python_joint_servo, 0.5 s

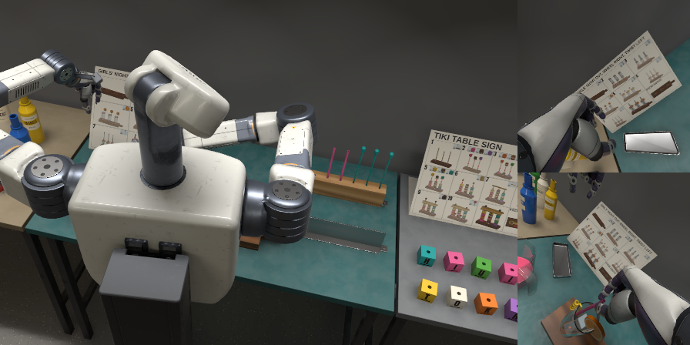R joints 81 8 -105 101 35 -69 95, 488 121 221, 3 10 -100, 96 28 5, 0, tips 15 35 124, 16 55 126, 6 44 67, -10 41 60, -21 40 55. L joints 90 65 -97 93 75 -48 25, 622 361 313, 0 0 -100, -99 17 0, 27, tips 15 -18 124, 15 -76 126, 7 -44 74, -10 -40 66, -21 -39 59. Torso joints 871. Base. Camera -561 -174 1281, 71 1 -71, 8 -99 7
right.servo_j([1.408, 0.132, -1.840, 1.771, 0.620, -1.205, 1.655])
right.gripper.move(0.000)
right.move_thumb(0.015, 0.035, 0.124)
right.move_index(0.016, 0.055, 0.126)
right.move_middle(0.006, 0.044, 0.067)
right.move_ring(-0.010, 0.041, 0.060)
right.move_little(-0.021, 0.040, 0.055)
left.servo_j([1.562, 1.136, -1.685, 1.622, 1.308, -0.843, 0.431])
left.gripper.move(0.027)
left.move_thumb(0.015, -0.018, 0.124)
left.move_index(0.015, -0.076, 0.126)
left.move_middle(0.007, -0.044, 0.074)
left.move_ring(-0.010, -0.040, 0.066)
left.move_little(-0.021, -0.039, 0.059)
torso.move(0.871)
base.move(0.000, 0.000, 0.000)

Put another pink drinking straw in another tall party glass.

right.servo_j([1.413, 0.134, -1.836, 1.775, 0.626, -1.208, 1.653])
right.gripper.move(0.014)
right.move_thumb(0.015, 0.027, 0.124)
right.move_index(0.015, 0.067, 0.126)
right.move_middle(0.006, 0.044, 0.071)
right.move_ring(-0.010, 0.041, 0.064)
right.move_little(-0.021, 0.039, 0.059)
left.move_thumb(0.015, -0.017, 0.124)
left.move_middle(0.007, -0.044, 0.073)
